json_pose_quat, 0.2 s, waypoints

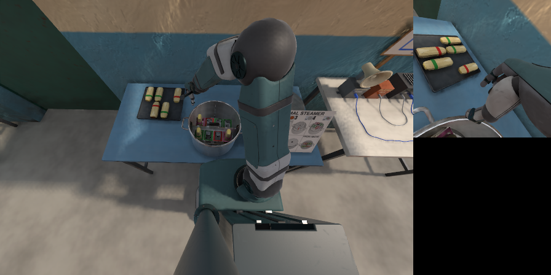R 521 267 266, -3 6 -100, 92 38 0, 36, tips 15 12 124, 15 82 126, 6 44 74. Base. Head 0 66. Camera 0 173 890, 41 0 -91, 0 -100 0
{"arm": {"position": [0.521, 0.267, 0.266], "rotation": [0.031, -0.555, -0.831, -0.018], "gripper": 0.036, "thumb": [0.015, 0.012, 0.124], "index": [0.015, 0.082, 0.126], "middle": [0.006, 0.044, 0.074]}, "base": [0.000, 0.000, 0.000], "head": [0.004, 1.150]}

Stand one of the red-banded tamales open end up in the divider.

{"arm": {"position": [0.550, 0.299, 0.269], "rotation": [-0.043, -0.443, -0.895, 0.021], "thumb": [0.015, 0.011, 0.124], "middle": [0.006, 0.044, 0.073]}, "head": [-0.001, 1.150]}
